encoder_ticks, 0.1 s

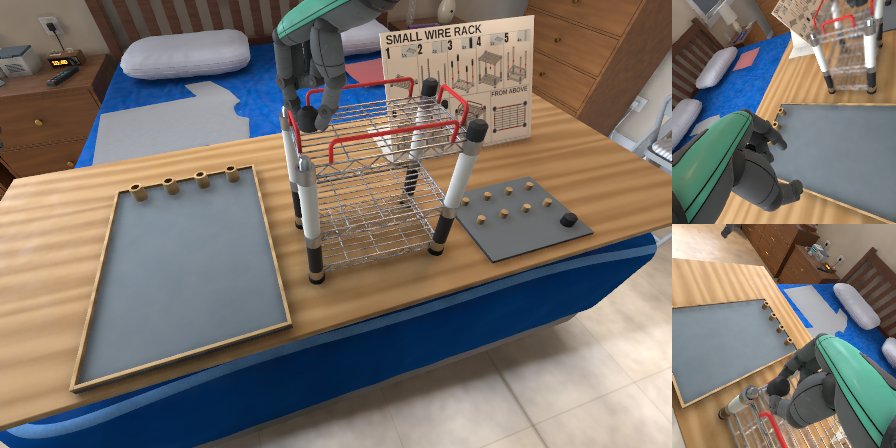R joints 108 25 -79 93 98 -67 14, 482 75 502, -9 6 -99, 53 85 0, 10, tips 15 29 124, 15 64 126, 7 44 65, -10 42 58, -22 41 52. L joints 12 67 41 108 94 -104 -10, 383 434 500, -5 -10 -99, -90 44 0, 27, tips 15 -18 124, 15 -76 125, 6 -44 74, -10 -40 66, -22 -39 60. Torso joints 232. Base. Head 6 39. Camera 145 9 683, 68 8 -73, 10 -100 -1
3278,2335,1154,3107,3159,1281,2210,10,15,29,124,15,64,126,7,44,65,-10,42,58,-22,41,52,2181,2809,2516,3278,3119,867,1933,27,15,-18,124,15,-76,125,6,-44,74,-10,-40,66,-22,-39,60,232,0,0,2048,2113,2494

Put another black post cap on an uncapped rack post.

3268,2354,1147,3161,3132,1305,2244,0,15,35,123,16,57,124,7,44,65,-10,42,57,-21,40,53,2181,2809,2516,3279,3119,866,1934,27,15,-18,124,15,-76,125,6,-44,74,-10,-40,66,-21,-40,59,232,0,0,2048,2112,2494
